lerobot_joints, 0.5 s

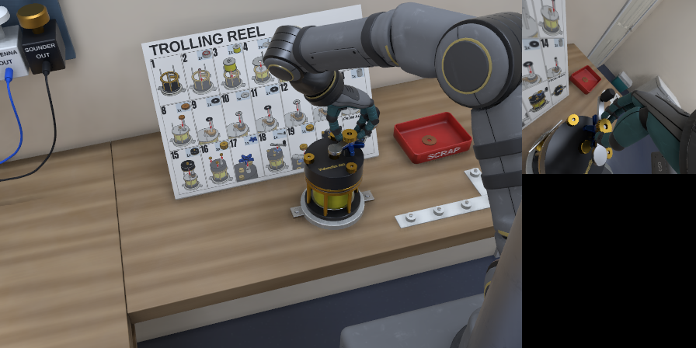R joints -1 34 28 88 -47 84 132, 493 64 994, 1 1 -100, 0 -100 -1, 22, tips 12 21 104, 20 56 105, 5 56 105. Torso joints 579. Base. Camera -220 350 1658, 70 -13 -70, -23 -97 -6
{"j1.pos": -1.0, "j2.pos": 33.9, "j3.pos": 27.8, "j4.pos": 88.4, "j5.pos": -47.4, "j6.pos": 84.4, "j7.pos": 132.1, "grip.pos": 28, "thumb_x.pos": 11.7, "thumb_y.pos": 21.1, "thumb_z.pos": 103.9, "index_x.pos": 19.9, "index_y.pos": 55.6, "index_z.pos": 105.2, "middle_x.pos": 5.3, "middle_y.pos": 56.5, "middle_z.pos": 105.3, "t1.pos": 578.7, "forward.pos": 0.0, "left.pos": 0.0, "turn_left.pos": 0.0}

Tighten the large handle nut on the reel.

{"j1.pos": 19.0, "j2.pos": 11.5, "j3.pos": 36.1, "j4.pos": 119.8, "j5.pos": -58.1, "j6.pos": 31.5, "j7.pos": 80.4, "grip.pos": 36, "thumb_x.pos": 11.6, "thumb_y.pos": 18.1, "thumb_z.pos": 103.9, "index_x.pos": 20.0, "index_y.pos": 59.4, "index_z.pos": 105.2, "middle_x.pos": 5.3, "middle_y.pos": 58.9, "middle_z.pos": 105.3, "t1.pos": 578.0, "forward.pos": 0.1, "left.pos": -0.1, "turn_left.pos": 0.0}
